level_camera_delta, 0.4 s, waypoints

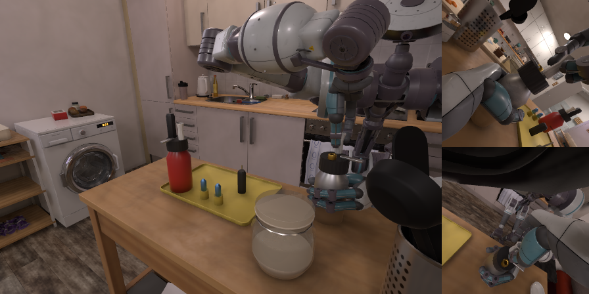R 280 188 561, 1 100 -1, 55 0 83, 27, tips 21 34 153, 30 81 154, 6 82 154. L 237 327 557, -93 8 35, 36 -1 93, 44, tips 22 -22 152, 30 -89 154, 6 -82 153. Base. Camera 409, -1 34 94, 100 3 0

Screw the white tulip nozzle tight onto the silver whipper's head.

R500500496500421501501t500500500m500500500 L500503499500500501484t499486499i499510498m500500500 B500500500
